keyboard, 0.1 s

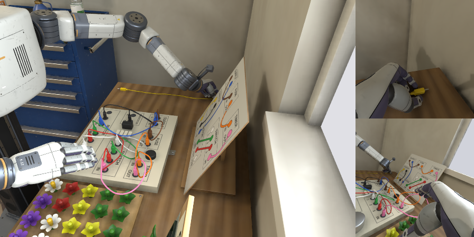R -251 473 449, 23 83 52, 83 -44 34, 96, tips 15 -12 123, 21 106 124, 4 106 125, -13 107 122, -28 104 102. L 199 647 1034, 67 74 -11, -16 0 -99, 9, tips 15 -30 124, 15 -64 125, 6 -43 74, -10 -40 66, -21 -39 60. Base. Camera 661, 1 60 80, 100 -2 0

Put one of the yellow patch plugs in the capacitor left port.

L> x5 thumb 0 -1 0 index 0 2 0
